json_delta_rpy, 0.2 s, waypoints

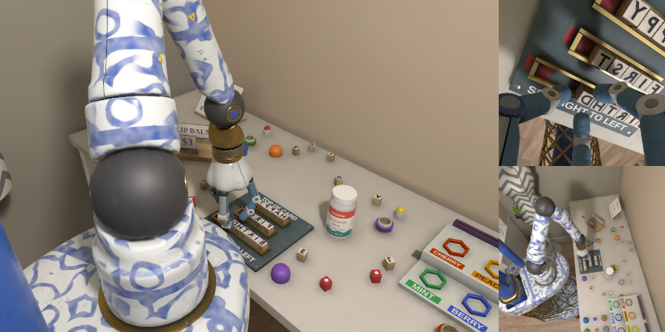R 356 36 776, -2 -5 -100, -36 -93 6, 27, tips 0 -21 146, 19 11 146, -19 10 146. Base. Camera -235 -273 1361, 75 34 -56, 42 -91 0

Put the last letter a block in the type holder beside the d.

{"arm": {"position": {"x": 29.0, "y": -15.2, "z": 23.8}, "rotation": {"roll": 0.0, "pitch": 0.0, "yaw": -2.5}, "thumb": {"thumb_x": 0.0, "thumb_y": -0.2, "thumb_z": 0.1}, "index": {"index_x": 0.2, "index_y": 0.3, "index_z": 0.7}, "middle": {"middle_x": -0.3, "middle_y": 0.3, "middle_z": 0.8}}}
